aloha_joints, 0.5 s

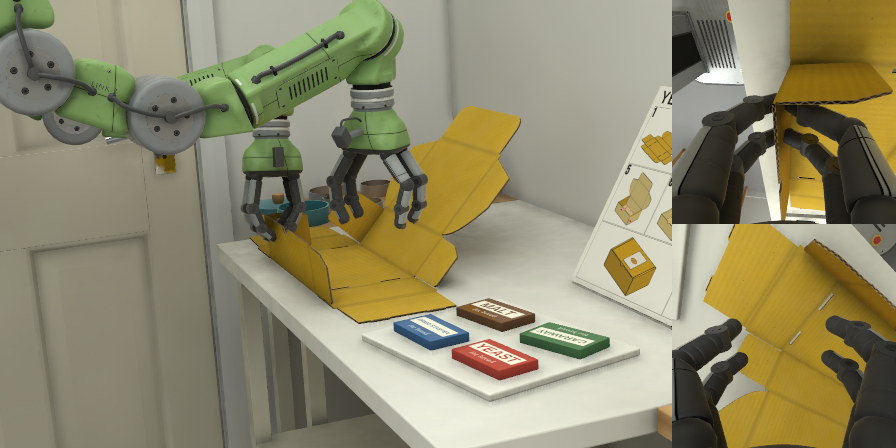R joints -5 4 50 57 124 144 1, 547 -156 117, 0 1 -100, -61 80 1, 75, tips 18 -45 147, 18 46 147, -18 45 147, -18 -45 146. L joints -10 -13 55 61 140 136 -39, 457 84 52, -10 -17 -98, 99 -3 -10, 0, tips 18 5 145, 18 -7 146, -18 -7 146, -18 5 144. Torso joints 795. Base. Camera 10 -1593 467, 30 92 -23, 94 -33 -7
[-0.173, -0.220, 0.957, 1.056, 2.449, 2.369, -0.688, 0.00, 0.018, 0.005, 0.145, 0.018, -0.007, 0.146, -0.018, -0.007, 0.146, -0.018, 0.005, 0.144, -0.083, 0.078, 0.865, 0.992, 2.158, 2.515, 0.013, 0.59, 0.018, -0.045, 0.147, 0.018, 0.046, 0.147, -0.018, 0.045, 0.147, -0.018, -0.045, 0.146, 0.795, 0.000, 0.000, 0.000]

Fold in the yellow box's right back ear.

[-0.171, -0.198, 0.938, 1.025, 2.453, 2.369, -0.689, 0.00, 0.018, -0.017, 0.132, 0.018, 0.026, 0.123, -0.018, 0.028, 0.124, -0.018, -0.026, 0.124, 0.075, 0.476, 0.367, 0.949, 2.408, 2.143, 0.962, 0.61, 0.018, -0.046, 0.146, 0.018, 0.047, 0.147, -0.018, 0.047, 0.147, -0.018, -0.046, 0.146, 0.795, 0.000, 0.000, 0.000]
